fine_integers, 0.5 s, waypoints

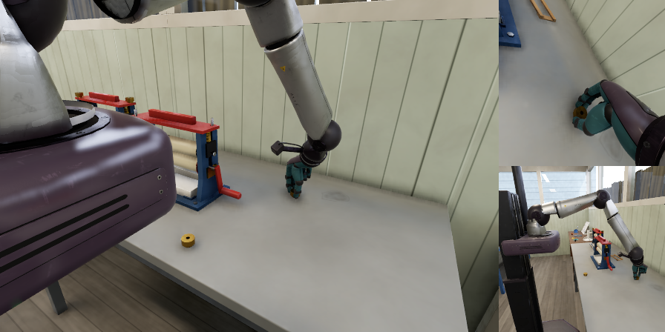R 651 -26 18, 0 0 -100, 76 65 0, 20, tips 15 26 124, 23 60 125, 6 63 125, -10 40 59, -21 40 54. Base. Camera -15 -265 397, 79 47 -40, 52 -85 2
65110,-2613,1828,-13131,-28525,-59,1993,1512,2643,12392,2292,5982,12496,581,6291,12530,-953,4000,5937,-2106,3968,5384,0,0,0

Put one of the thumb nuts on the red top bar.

64193,-1008,7707,-13131,-28524,-56,464,1695,5131,11601,2202,4912,12080,540,4983,11941,-1047,4169,5672,-2106,4068,5184,0,22,0
